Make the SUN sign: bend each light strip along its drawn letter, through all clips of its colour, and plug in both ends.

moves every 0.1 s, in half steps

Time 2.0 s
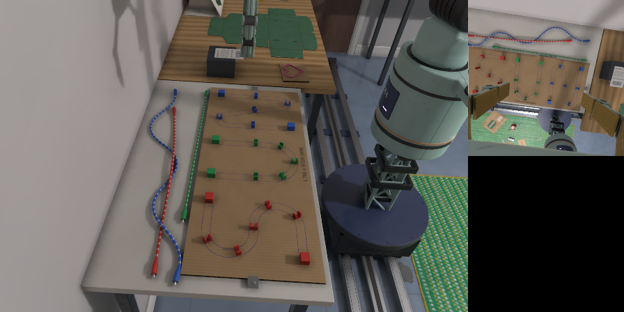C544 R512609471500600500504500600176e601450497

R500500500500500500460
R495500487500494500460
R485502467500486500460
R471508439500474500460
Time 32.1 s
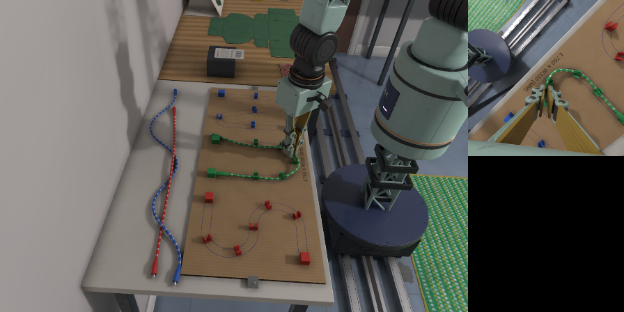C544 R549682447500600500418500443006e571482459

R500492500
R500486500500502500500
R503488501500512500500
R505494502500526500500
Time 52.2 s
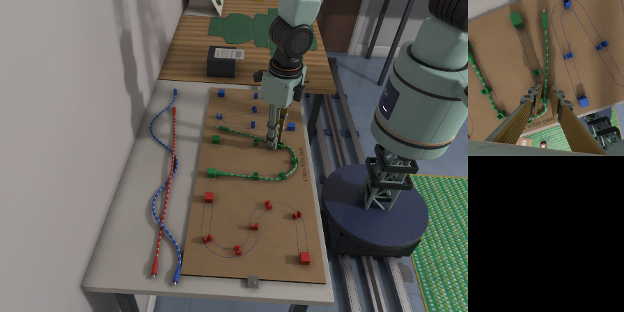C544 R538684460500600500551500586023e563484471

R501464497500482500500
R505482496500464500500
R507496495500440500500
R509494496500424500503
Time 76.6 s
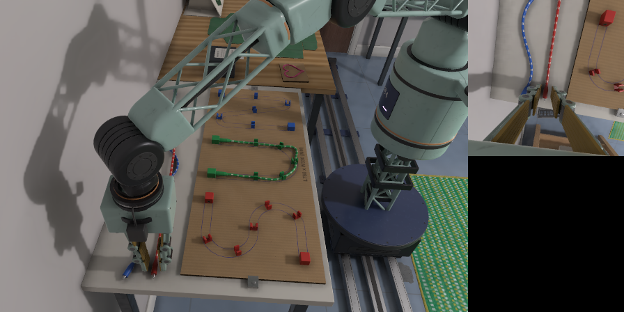C544 R462685353500600501600500501028e548557420

R500514500
hold
hold
R500500500500500500472
hold
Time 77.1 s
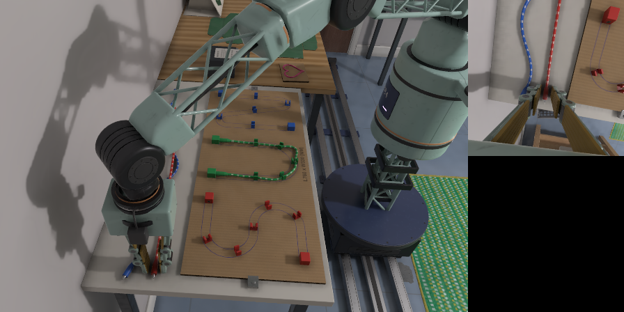C544 R462686353500600500600500501028e548558420

hold
hold
hold
hold
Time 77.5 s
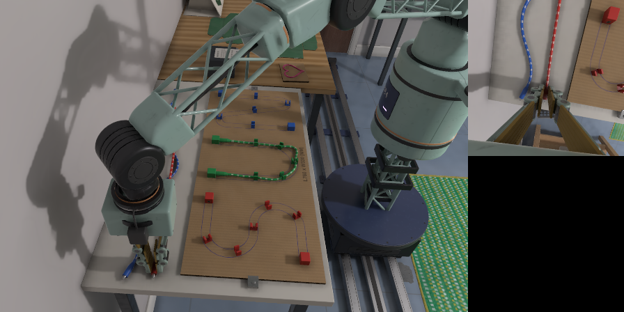C544 R462686353500600500600500501011e548558420

R500496500
R500480500
R503460501
R512448504
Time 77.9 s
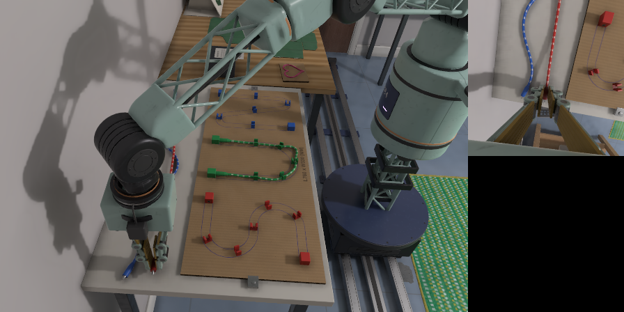C544 R462683353500600500600500501011e549555421

R526446505
R549440508499502498500
R570432513
R587432518502502499500
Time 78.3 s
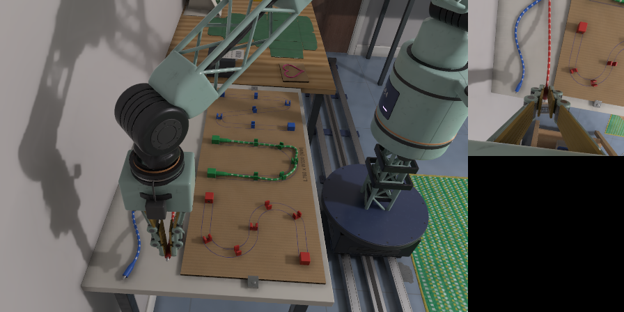C544 R473669355499600499600501500011e555536423

R596444519
R602460521503502497500
R604468522
R608478521504502494500
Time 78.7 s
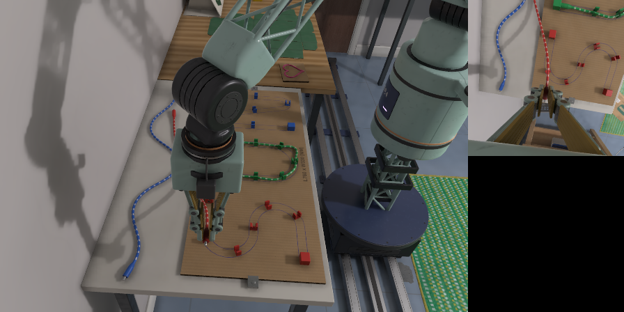C544 R494661360498600498600502499011e567512426

R608486521504502494500
R608498521
R610504522502502495500
R609512523
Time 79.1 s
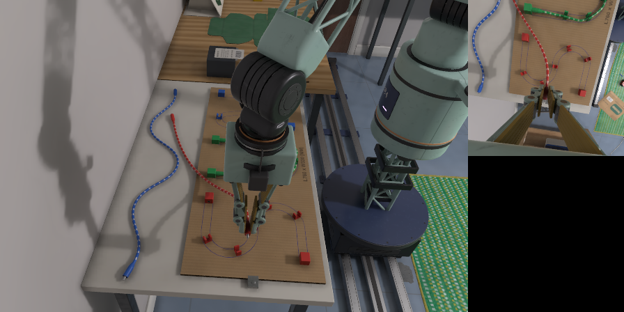C544 R516660364498600499600502498011e579498427

R608520521
R603530521503502497500
R601540519
R594554518
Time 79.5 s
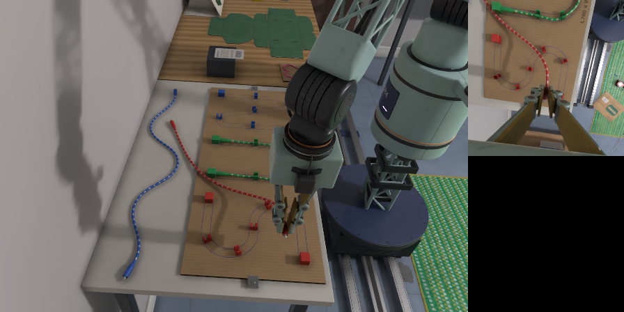C544 R537667368498600500600502497011e588491425

R582564516
R561562512500502496500
R538552508
R518540501
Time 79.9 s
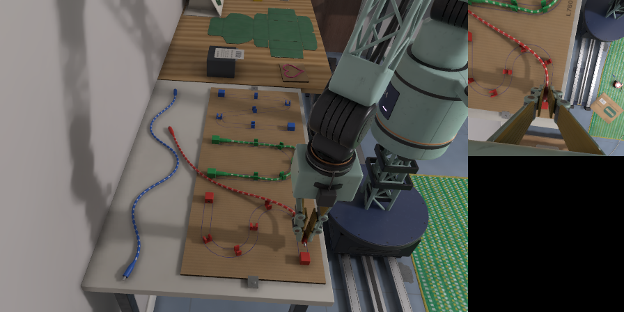C544 R549679370500600500600500496011e590494420

R505534496
R500526496
R499518498
R500510500
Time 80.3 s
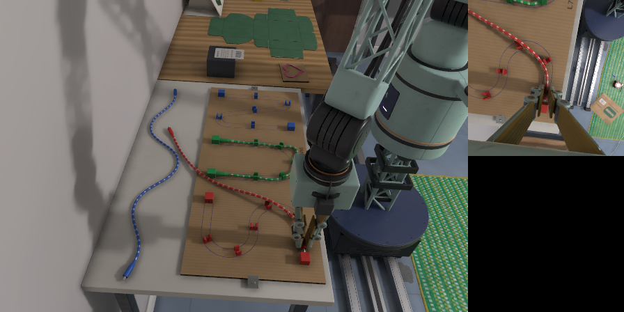C544 R549683370500600500600500496011e589499417

hold
hold
hold
hold
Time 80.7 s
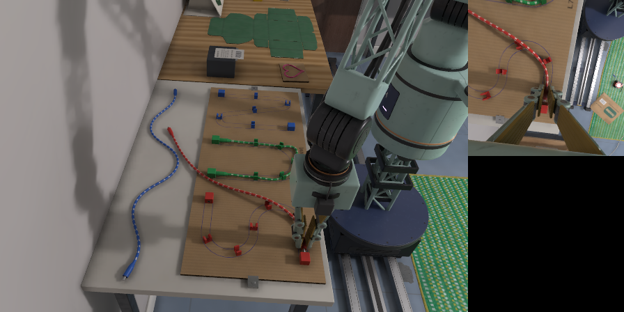C544 R549684370500600500600500496011e588499417

hold
hold
hold
hold
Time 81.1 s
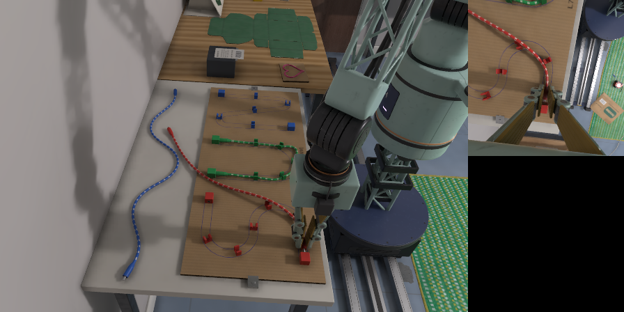C544 R549684370500600500600500496011e588499417

hold
R498500494
R497500488
R498500486
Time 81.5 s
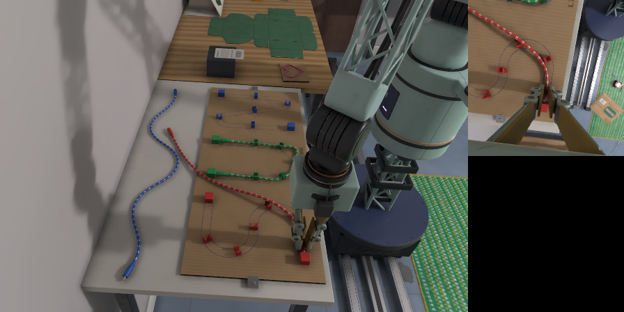C544 R549684368501600500600499496011e588499417

R500500485
R500500483
R499500481
R498500479
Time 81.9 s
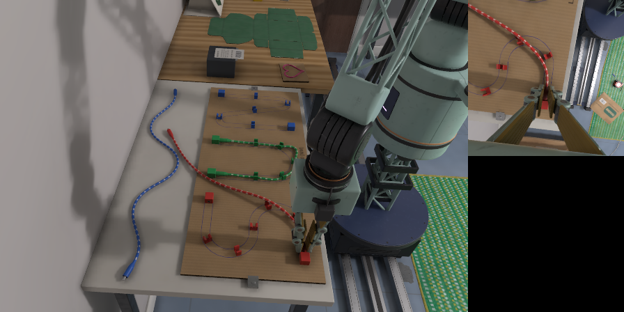C544 R549684367501600501600500496011e589500416

R498500479
hold
R498500484
R499500492
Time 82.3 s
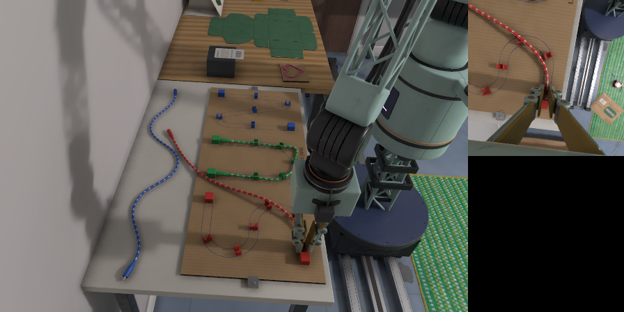C544 R549684367501600501600499496011e589501415

R498500501
hold
R500500500
hold
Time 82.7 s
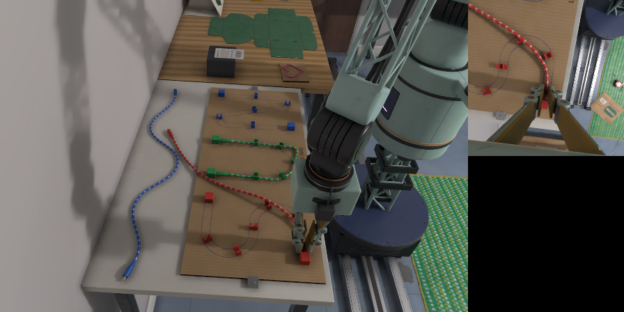C544 R549684367500600500600500496011e589500416

hold
R501500497500500500512
hold
hold
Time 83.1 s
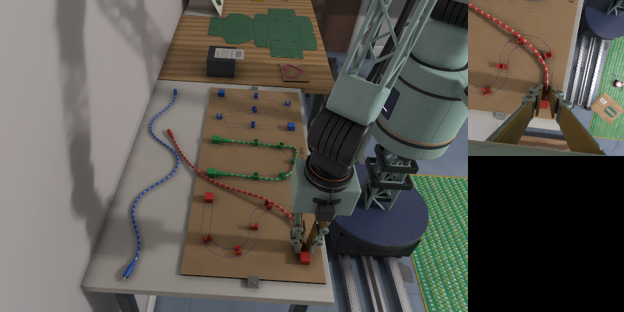C544 R549684366500600500600500496023e589500416

hold
hold
hold
R500490500
R500474500
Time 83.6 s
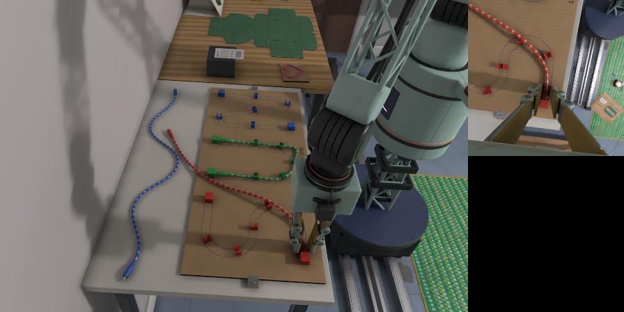C544 R549683366500600500600500496024e589500416

R497466508500492500500
R490476519500476500500
R484488535500454500500
R478488548500438500500
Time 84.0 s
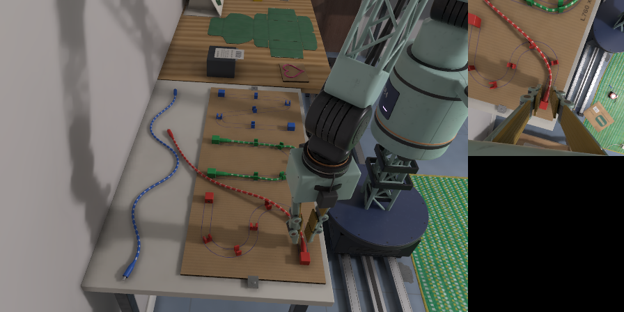C544 R547678371500600500598500518024e589495420

R474486554500428500500
R473490556502424499500
R474494558502424499500
R474496558502424499500
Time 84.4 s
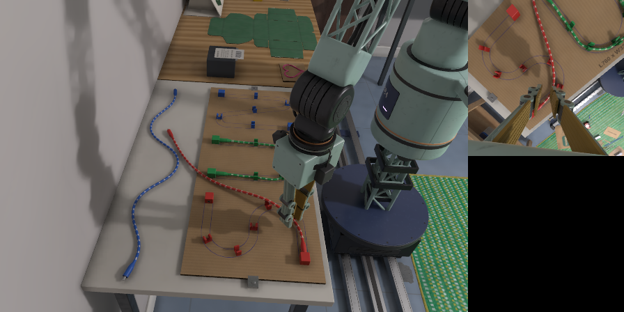C544 R541676383500600499575500566024e585492427

R474500558502424499500
R477506548503434501500
R482506535501450502500
R490504519501472502500
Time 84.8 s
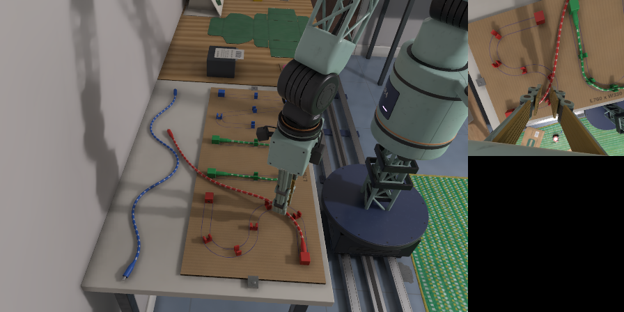C544 R537677392500600499541501591024e581490433

hold
hold
hold
R501500502503508503500
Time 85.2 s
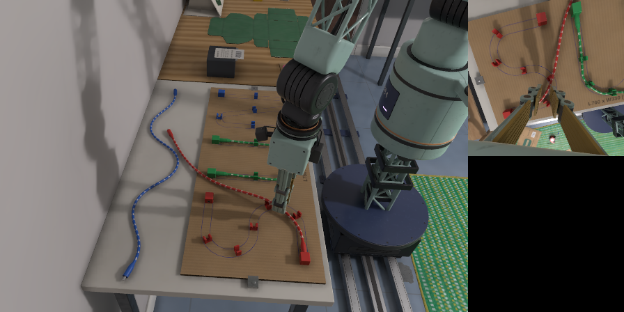C544 R537677392500600500540500592024e581491433

R503500503504518505500
R503500503505528507500
R502500504506532509500
R501502502506530509500
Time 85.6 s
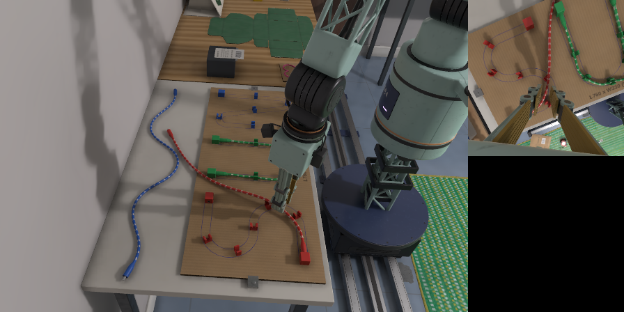C544 R537677393495600504557500582024e583490432

R503502501505522507500
R503512501505512507500
R502522499505504507500
R502526499506500509500
